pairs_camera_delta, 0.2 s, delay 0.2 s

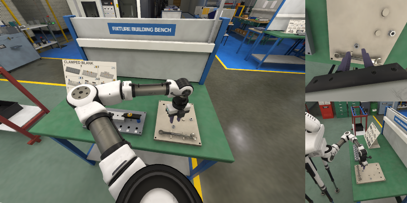R 126 105 576, 0 72 69, 96 -19 19, 33. Base. Head 8 44. Camera 549, 0 -72 -70

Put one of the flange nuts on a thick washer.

position x=+1 y=+13 z=+11 rotation rx=+0.1 ry=+0.0 rz=-0.3 | base forward=+0 left=+0 turn_left=+0.0
